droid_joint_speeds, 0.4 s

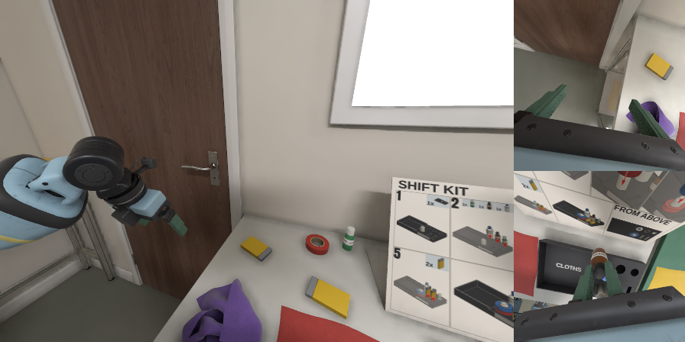R joints 141 64 -80 95 97 -111 5, 509 -412 198, 9 0 -100, 45 -89 4, 20. L joints 105 71 -44 122 80 -100 45, 493 370 150, 42 1 -91, 1 -100 0, 110. Torso joints 302. Base. Head 19 20. Camera 234 31 423, 89 31 -34, 33 -95 0

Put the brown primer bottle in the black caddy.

[-0.17, 0.48, 0.02, 0.01, -0.06, -0.06, -0.22, 1.00, 0.00, 0.00, 0.00, 0.00, 0.00, 0.00, 0.00, 0.00, 0.000, 0.000, 0.000, 0.000, 0.00, 0.00]
